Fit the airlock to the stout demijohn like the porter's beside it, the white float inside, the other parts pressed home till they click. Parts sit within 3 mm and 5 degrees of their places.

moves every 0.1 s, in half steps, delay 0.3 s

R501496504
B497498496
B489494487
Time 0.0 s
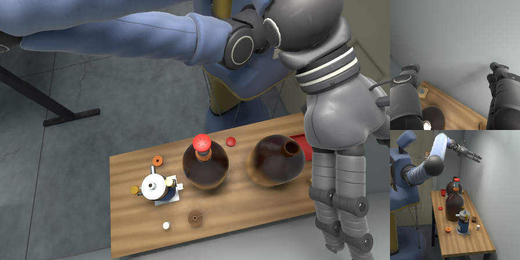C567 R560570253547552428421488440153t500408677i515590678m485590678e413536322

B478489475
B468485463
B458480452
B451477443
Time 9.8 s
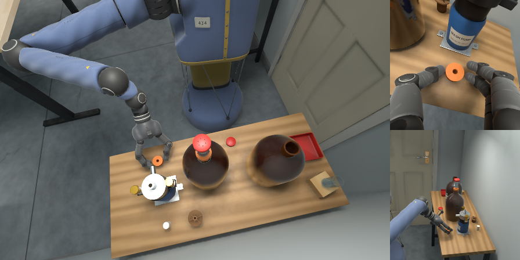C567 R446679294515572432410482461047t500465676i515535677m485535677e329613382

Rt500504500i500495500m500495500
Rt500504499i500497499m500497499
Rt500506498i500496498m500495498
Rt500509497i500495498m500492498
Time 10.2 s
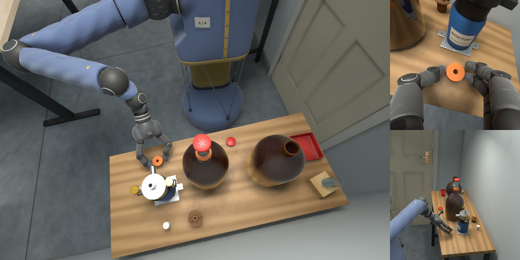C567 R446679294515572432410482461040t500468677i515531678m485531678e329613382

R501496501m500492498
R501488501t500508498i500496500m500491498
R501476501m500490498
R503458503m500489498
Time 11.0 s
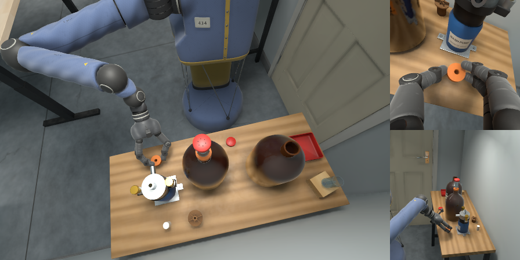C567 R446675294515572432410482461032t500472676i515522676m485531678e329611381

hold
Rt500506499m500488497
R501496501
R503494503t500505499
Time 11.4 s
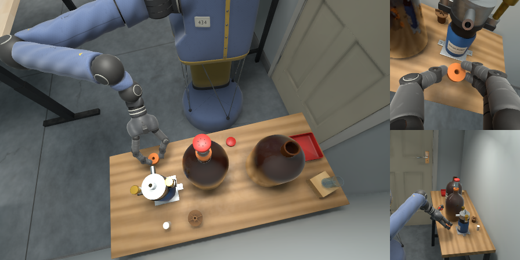C567 R446668294515572432410482461032t500473676i515522676m485531679e329607381

R503484503m500491498
R506470506500498500500t500505499i500501500
R516450515500492500500t500504499m500492498
R527430523500488500500i500502501
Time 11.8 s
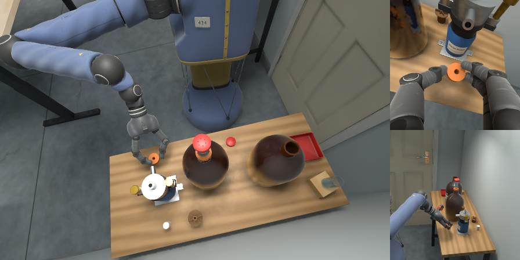C567 R446668294515572432410482461032t500472676i515522676m485531679e329607380

R543416527500484500500t500504499
R559408528500482500500
R569408527500482503500t500503499m500493498e526448464
R574412524501484501500e533444457
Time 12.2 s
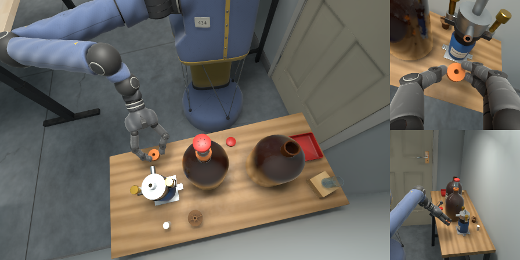C567 R448661296518572433411482458033t500472676i515523677m485531679e330603380

R580416521500486500500i500501500e540446452
R581420519500486500500t500504499m500492498e545446452
R584420516500488500500t500506499i500500499
R587422516500490500500i500498500m500491498
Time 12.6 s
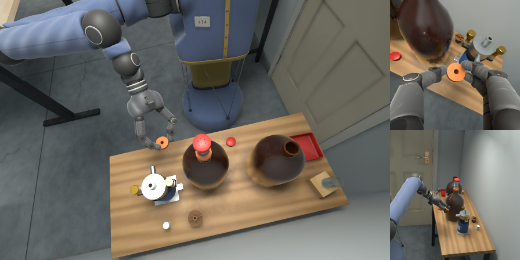C567 R460642302526572435417482447034t500471676i515524677m485531679e336592372

R589426513500492500500t500507498i500498499
R591426515500494500500m500490498
R592430516t500506499m500492498e579428451
R595432516500502500500t500504499i500501500e587414458
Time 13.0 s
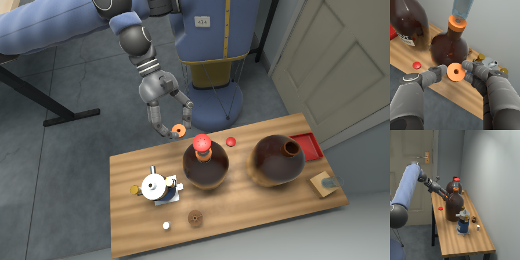C567 R480623305532572438423482439034t500471677i515524677m485530678e349578359

R598436516500506500500e594398471
R599440517499508499500m500492498e601388486
R602442520499512499500t500504499i500501501m500493498e613378497
R602448523500516500500m500492498e625376505
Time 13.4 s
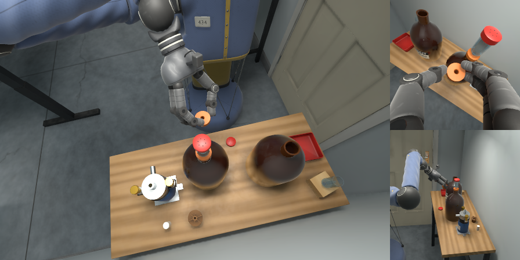C567 R497610308534572439425482437033t500472677i515522676m485531679e368560347

R602458520500520500500e633384514
R602466517500520500500e636394522
R603486507500514500500m500493498e625404534
R603508496499506499500i500501500e612412545
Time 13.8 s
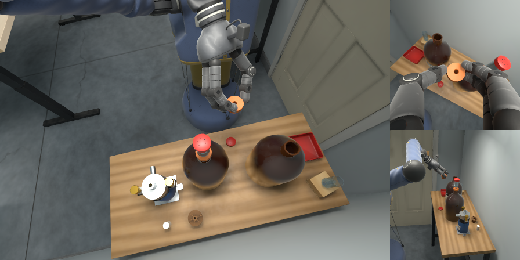C567 R521597311528572436419482444034t500471677i515524677m485530678e394533346

R576534481499492499500t500503499e558446535
R542554471499476499500e493500502
R512552470500472497500t500504499e454540473
R499538480500476497500t500506498i500499499m500492498
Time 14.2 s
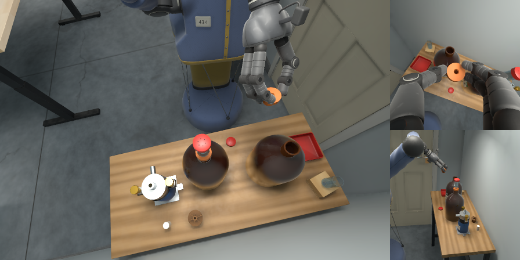C567 R543594312520572434413482454034t500471677i515524677m485530678e423510353

R500520494500486500500t500507498i500498499m500491498
R503506503500494500500
R506500506t500508498i500498500m500490498
Ri500498500
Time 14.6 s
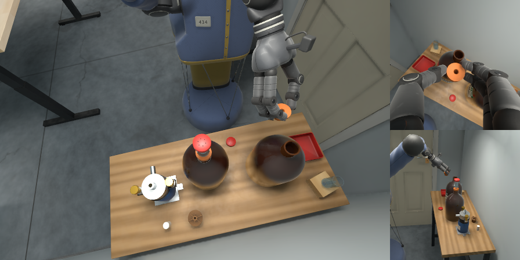C567 R548603307529572437420482443035t500471677i515525677m485530678e420513351

hold
Rt500506498m500491497
R501498501t500504499i500502500m500492498
R506498494t500503499m500493498
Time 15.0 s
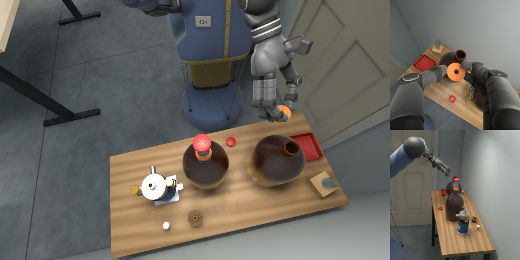C567 R549605307532572438423482439033t500472676i515523677m485530678e419514350

R511500483i500503501
R517504461t500504499i500501501m500491498
R525506441t500507499i500499500m500490498
R528506433t500507498i500498499
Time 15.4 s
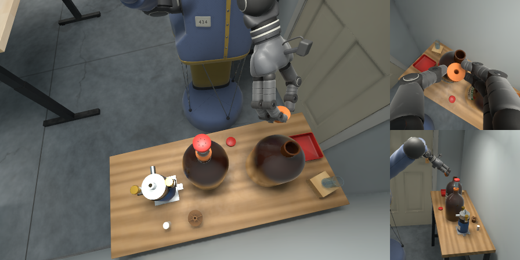C567 R549605306532572438423482439033t500471677i515523677m485531678e419515350

R527506434e515526476
R520510450t500505499m500492498e511520480
R513514471t500504499i500501501
R507520490m500492498
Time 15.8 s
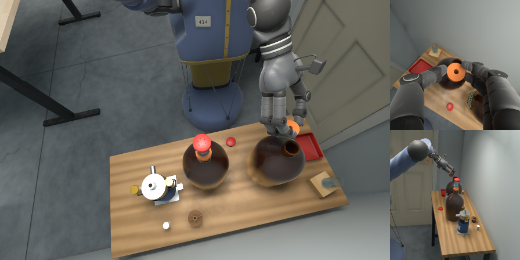C567 R553607294532572439423482439033t500471677i515523677m485530678e422519345

R503524500t500504499m500493498
R501524501t500503499i500501500
R501522501i500501500
R503514503
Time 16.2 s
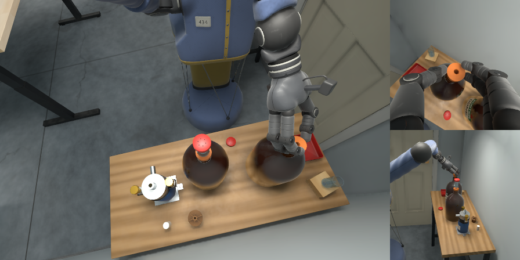C567 R556610286532572439423482439033t500471677i515523677m485531679e425523341

Rt500506499m500493499
Rt500508498i500498499m500491498
Ri500497499
Rt500506498i500498499m500492498
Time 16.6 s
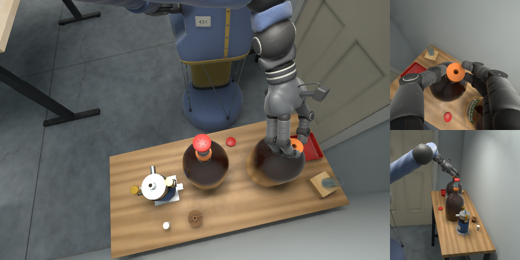C567 R556615286532572438423482439034t500470677i515524677m485530678e425525340

Rt500502499i500500501m500497499
R501498501t500499500i500502501m500501500
R501486501t500498500i500504501m500502500
R501474501t500497500i500505500m500503500
R512466508t500496500i500506500m500504500
R522466515t500495500i500507500m500504500
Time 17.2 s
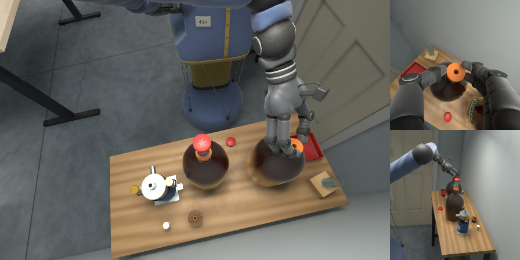C567 R556615286532572438423482439035t500470677i515524677m485531678e425525340

R533476520t500497500i500506500m500501500
R537490522
R527504518
R513514510i500501501e510504496
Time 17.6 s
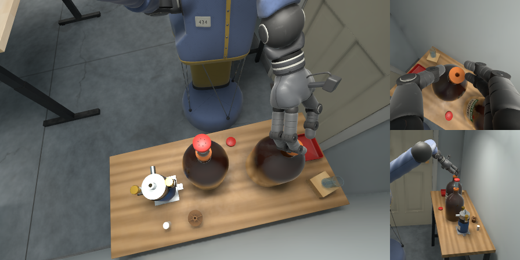C567 R558609287532572438423482439044t500466677i515529677m485534678e426522341

R504522504e504508493
R503524503
R504526504
R504534504
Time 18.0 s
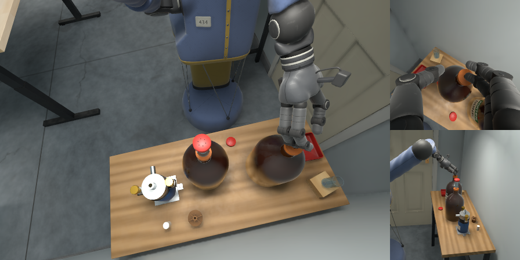C567 R563610290532572438423482439047t500465677i515534678m485535678e432521341

R503536500
R501538499m500497502
R499538499m500495502
hold
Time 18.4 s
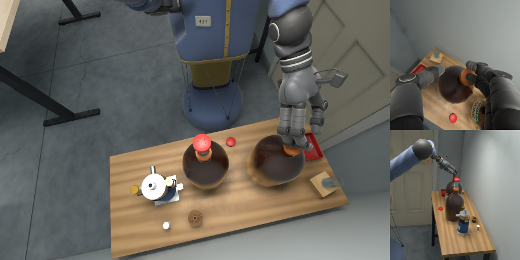C567 R564612291531571437423479439049t500465677i515534678m485537677e434521341

Rm500493503
hold
Rt500496500i500504500m500496503
R500526497t500495500i500505500m500498503
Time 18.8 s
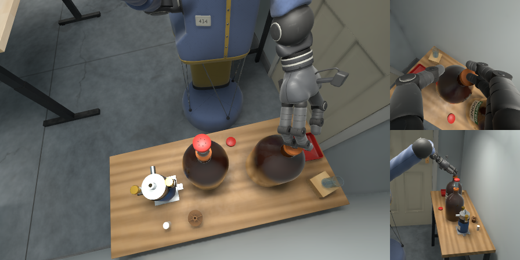C567 R564613291530570435424477439049t500465677i515534678m485538676e437520341

R500514497m500499503
R506486494511500491500
R517460488511496491500m500501503
R546466472511490488500m500502502e483522483
R574494457511484488500m500502500
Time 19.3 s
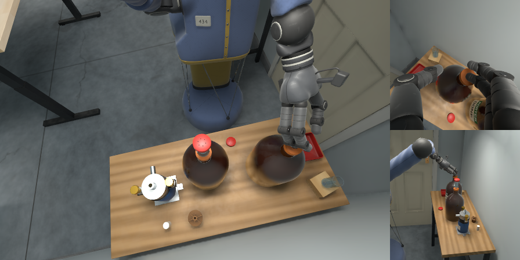C567 R564612291530571436424477439054t500461677i515538678m485536677e436520341

R584534453513482493500m500502498
R578564456514482494500
R568582463514486497500
R559590467516488501500
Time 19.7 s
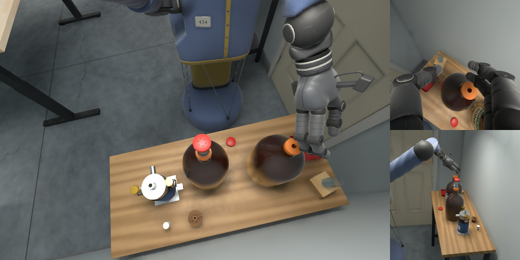C567 R573608285537574444427486433056t500460677i515539678m485538680e436524338

R556594473516488507500
R552598477516490509500e566560466
R542592488516494509500e563552474
R528584496513496510500e552544480
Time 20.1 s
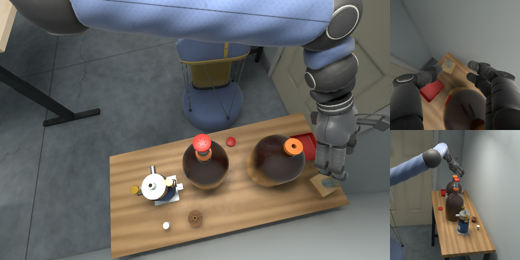C567 R588625276543579457434495425057t500460677i515539678m485539678e445538327

R514562502509498508500e534536485
R506538506506500506500e519526488
R502518507e508514494
hold
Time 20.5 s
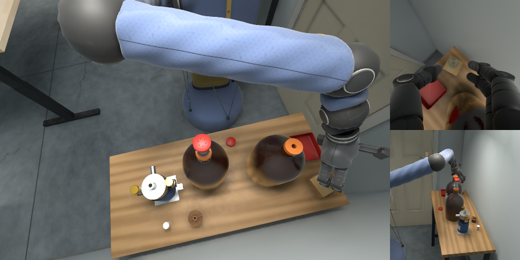C567 R596645273539587469439499421057t500460677i515539678m485539678e458549322

R501500501
hold
hold
hold
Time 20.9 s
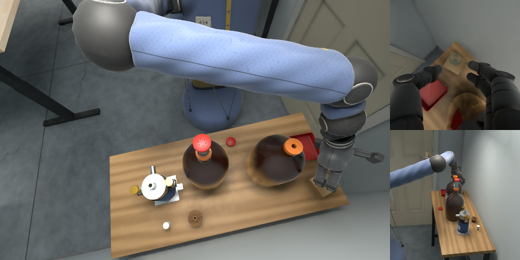C567 R597651274537588471439500421057t500460677i515539678m485539678e461551321

hold
R500498500
hold
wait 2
R506508500
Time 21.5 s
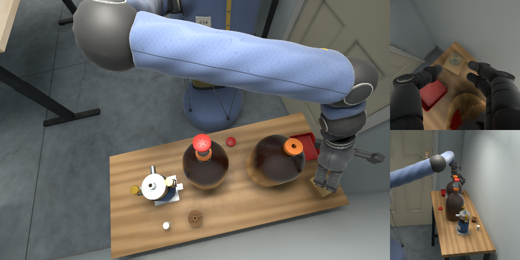C567 R597651274537588471439500421057t500460677i515539678m485539678e461551321

R511518497
R517532491
R520540488t500504500i500495500m500495500
R521544487t500505500i500494500
R521542487t500505500m500495500
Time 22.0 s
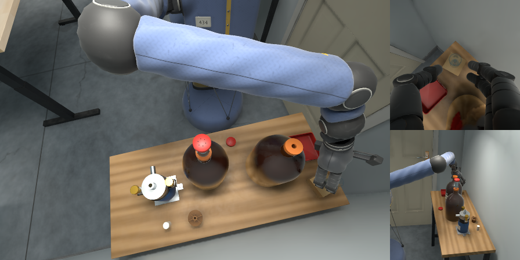C567 R598654273537588471439500421057t500460677i515539678m485539678e462553320

R517534491t500501500i500499500m500499500
R511522494t500505499i500496499m500496499
R507510498t500503500i500498500m500497500
Rt500505499i500495499m500496499
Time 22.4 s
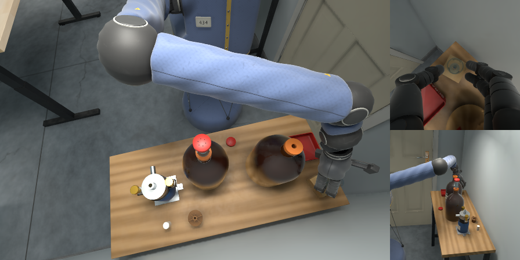C567 R602663269537588472439500421047t500464677i515533678m485535678e467559318

Rt500499500i500499500m500500501
Rt500503500i500496500m500496500
Rt500504500i500496500m500496500
Rt500504501m500495500
Rt500504500i500495500m500495500
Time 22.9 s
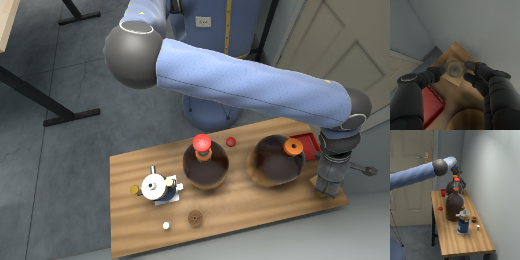C567 R603666269537588471439500421040t500468676i515530678m485531678e469561318

Rt500504500i500496500m500495500
Rt500505500i500496500m500495500
Rt500499500i500501500m500495500
Rt500499500m500495500
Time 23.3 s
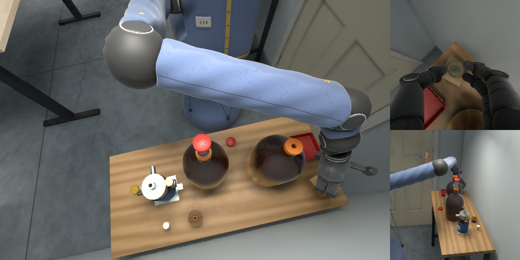C567 R603665269537588471439500421032t500472677i515526678m485527678e469561318

Rt500506498i500495499m500497499
R501498501t500513496i500491497m500494497
R501496501t500511497i500493498m500496498
R501484501t500510497i500493498m500494498
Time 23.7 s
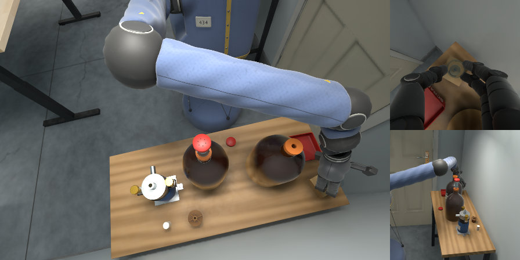C567 R603665269537588471439500421029t500473677i515525678m485523678e469561318

R501470501t500510497i500492498m500493498
R500452503
R502442504t500511497i500491498
R501448501i500491497m500492497
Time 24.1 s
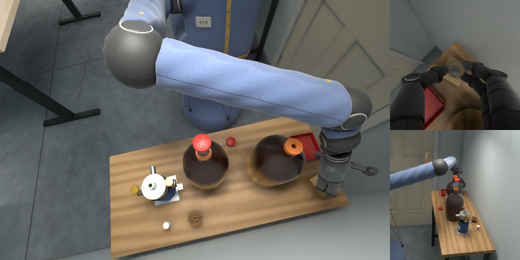C567 R603664269537588471439500421026t500475676i515524678m485523678e469561318

R501464501t500511496
R501480501i500490497
hold
Rt500512496m500491497
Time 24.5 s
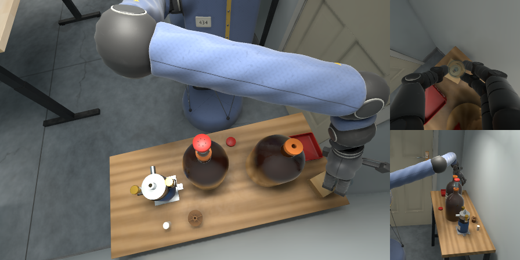C567 R603654269537588471439500421026t500475676i515524678m485523678e468555320

Ri500490497
R501496501i500489497
R500488503t500513496
R497476506
R483460512500498500500m500490497
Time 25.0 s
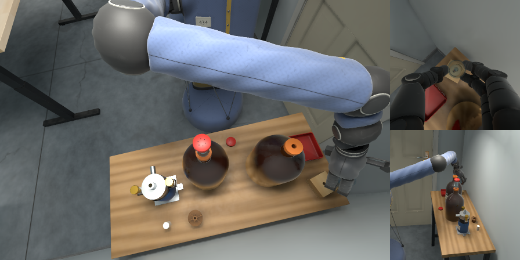C567 R603652269537588471439500421026t500475676i515524678m485522678e468554320

R468446519500496500500t500513495i500488496
R453434530500494500500t500514495
R446424537500492500500
R447418541501496501500
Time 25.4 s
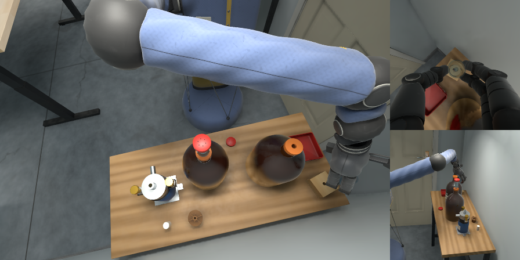C567 R600646270538588471440500420026t500475676i515524678m485522678e466551321

R454416542501500501500
R462414546501506501500
R464414549501510501500
R463414550501514501500e470444538
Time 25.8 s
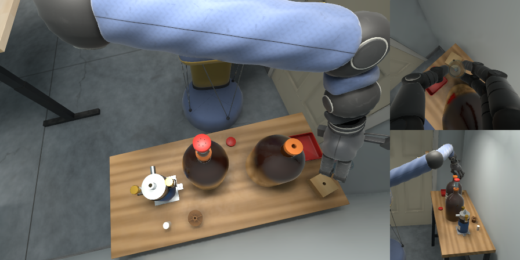C567 R590632277539588472442500418026t500475676i515524678m485522678e452542325

R458418553501518501500
R450422552501520501500
R442430552501524501500
R433436547501528501500
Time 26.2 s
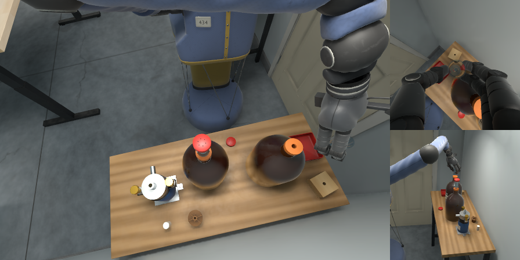C567 R580611288536588470436500423026t500475676i515524678m485522678e443530333

R427444539500530503500
R423456526500530503500
R424466513501528501500e459462546
R438478502501522501500e467456552
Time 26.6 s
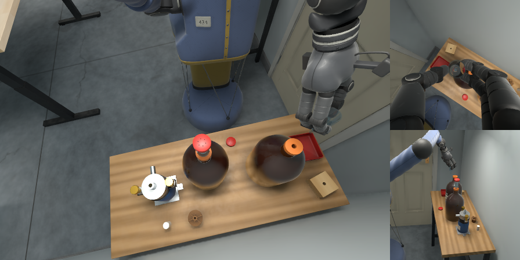C567 R569598297532588464424501434026t500476676i515524678m485522678e434520342

R459486500501516501500e480470536
R480494498
hold
R500498500
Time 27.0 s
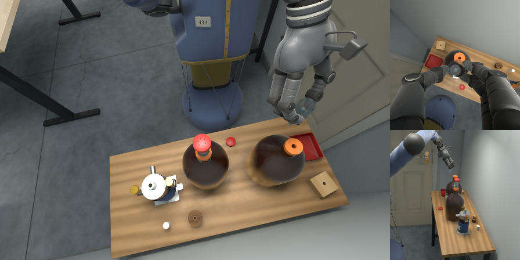C567 R552591300524588459413500450026t500476676i515524678m485522678e425511352

hold
hold
hold
hold
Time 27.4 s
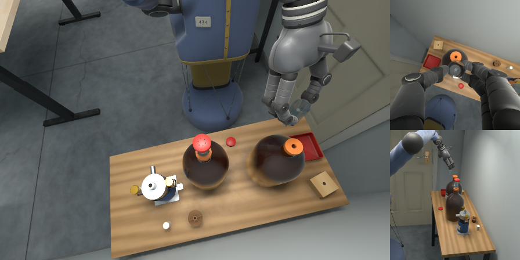C567 R549591299522588459412500453026t500475676i515524678m485522678e424510354

hold
R507500493
R512502484
R522506468
R529508455500502503500
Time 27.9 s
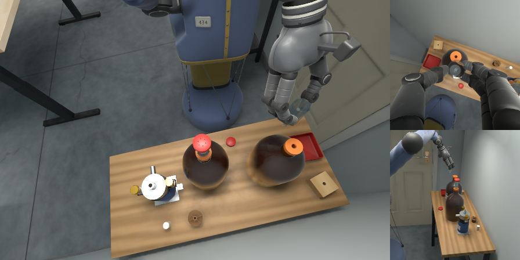C567 R549591299522588459412500453026t500475676i515524678m485522678e424510354

R529510455
R523512467
R512516481
R506520494
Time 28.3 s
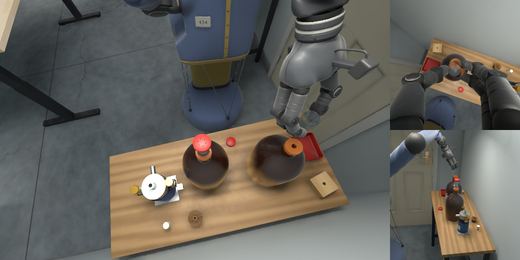C567 R554593291521589459411499454026t500475676i515524678m485522678e430511351

R503518500
R501514501
R502508504
hold
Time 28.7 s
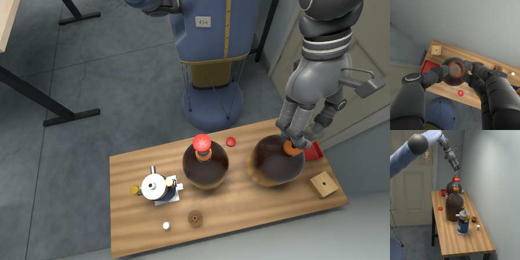C567 R556597287520589459411499454025t500475676i515524678m485522678e433513348

R503498503
hold
hold
hold
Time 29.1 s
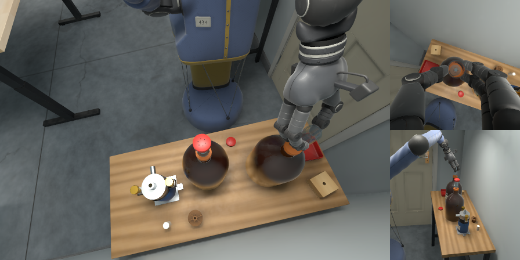C567 R556598287520589459411499454025t500475676i515524678m485522678e433514347

hold
R504498504
hold
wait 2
R503508506t500521492i500482494m500484495
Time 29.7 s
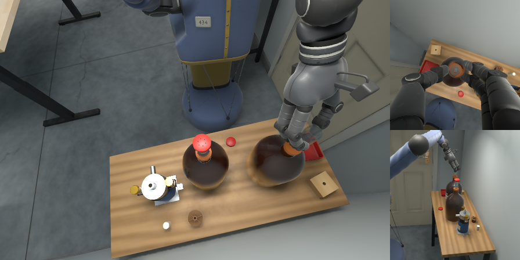C567 R556598287520589459411499454025t500475676i515524678m485522678e434514347

R504520507t500526488i500478491m500479492
R504524507t500527488i500477491
R504520504m500479492e497510492
R504518504e497510492
R504520504e497512489
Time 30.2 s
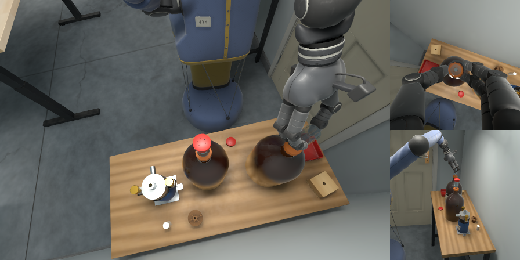C567 R556600287520589459411499454025t500476676i515524678m485522678e434515346

R504526504
R504530504503498500500
R504532504
R506534506
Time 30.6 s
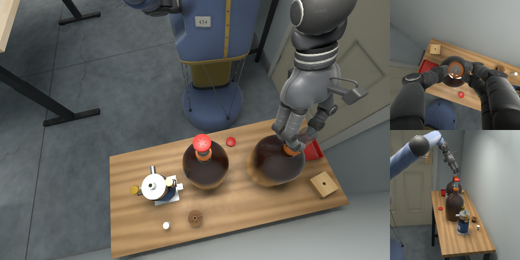C567 R556603287520588458411499454024t500477676i515524677m485522677e434515346

R506534506
hold
hold
R504524504
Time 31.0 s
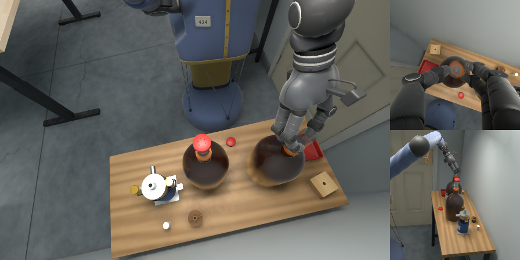C567 R556603287521588458411499454024t500478675i515525677m485522677e433516345

R504512504t500519493i500482495m500483495
R504504504t500507498i500494499m500494499
R504498504t500499500i500501500m500501500
R504498504t500498500i500502500m500502500
